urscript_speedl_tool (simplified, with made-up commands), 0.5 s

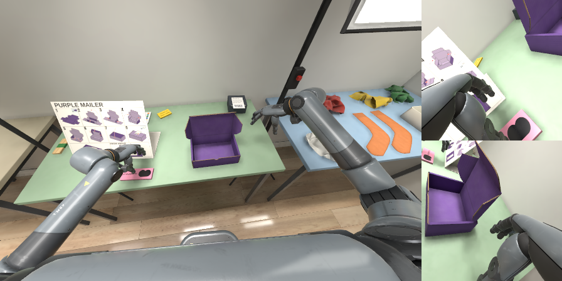R 255 489 467, 0 100 0, -78 0 62, 96, tips 17 -10 123, 29 104 124, 6 104 125, -18 103 121. L -335 564 319, 0 100 2, -11 2 -99, 76, tips 17 -1 124, 28 -93 125, 6 -93 124, -17 -93 121. Base. Head -4 52. Camera 661, 0 79 62, 100 0 0

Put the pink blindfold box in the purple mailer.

right: speedl(in_tool([0.000, 0.000, 0.000, 0.00, 0.00, 0.00]), a=5)
right: rq_move(1)
right: set_thumb([0.000, 0.000, 0.000])
right: set_index([0.000, 0.000, 0.000])
right: set_middle([0.000, 0.000, 0.000])
right: set_ring([0.000, 0.000, 0.000])
left: speedl(in_tool([-0.052, 0.047, 0.035, 0.01, 0.00, -0.26]), a=5)
left: rq_move(40)
left: set_thumb([0.000, 0.004, 0.000])
left: set_index([0.000, -0.004, 0.000])
left: set_middle([0.000, -0.004, 0.000])
left: set_ring([0.000, -0.004, 0.000])
set_base([0.000, 0.000, 0.000])
set_head([0.00, 0.00])
